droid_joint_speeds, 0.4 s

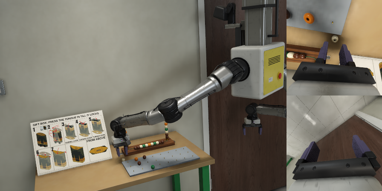R joints -41 4 -5 130 0 -89 58, 140 -220 721, 0 0 -100, 78 62 0, 94. L joints 42 57 -46 47 71 -75 -42, 494 654 812, 0 -1 -100, 42 91 -1, 34. Torso joints 374. Base. Camera -705 1537 1503, 72 -65 -24, -69 -72 -9

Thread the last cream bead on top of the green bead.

[0.00, 0.00, 0.00, 0.00, 0.00, 0.00, 0.00, 0.00, 0.01, -0.16, 0.00, -0.30, -0.03, 0.13, -0.15, 0.83, 0.000, 0.000, 0.000, 0.000]
